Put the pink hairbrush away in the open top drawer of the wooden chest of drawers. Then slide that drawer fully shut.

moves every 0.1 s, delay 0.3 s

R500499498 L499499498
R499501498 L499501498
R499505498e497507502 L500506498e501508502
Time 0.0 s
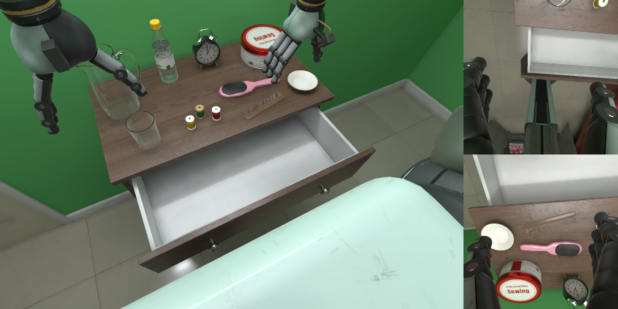C558 R543604382500600499410500457126t500425645i523574647m500574647r477574647e587507325 L443576322500600500590500544126t500576645i523426647m500426647r477426647e409487254

R499512498e497514501 L500513498e501515502
R500518499e497520501 L499519498e501520502
R500522499e498522502 L499523499e500523503
R500525498e498524503 L500526499e499524504
R499523498e498523503 L500523498e500523503
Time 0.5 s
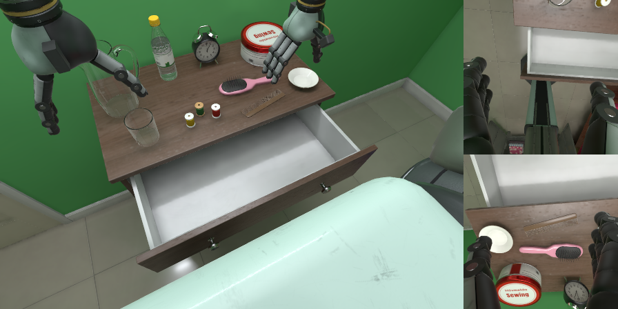C558 R543605382500600499410500457126t500425645i523574647m500574647r477574647e587507326 L443577322500600500590500544126t500576645i523426647m500426647r477426647e408488254

R499520498e497521502 L499520498e500521501
R500518498e497520501 L499518498e501521501
R500518498e498521501 L500519498e501521501
R500518499e498521502 L500519498e501521502
R500519499e497521502 L499519498e501521502
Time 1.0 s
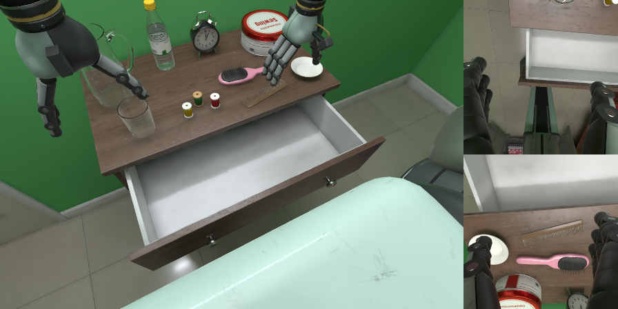C558 R543606382500600499410500457126t500425645i523574647m500574647r477574647e587507326 L443578322500600500590500544126t500576645i523426647m500426647r477426647e408487254

R499519499e497520502 L499519499e501521502
R499519498e497521502 L499520498e501521502
R499518498e498520501 L500519498e501521502
R500518498e498521501 L500519498e501521501
R500516499e498519501 L500516499e502520501
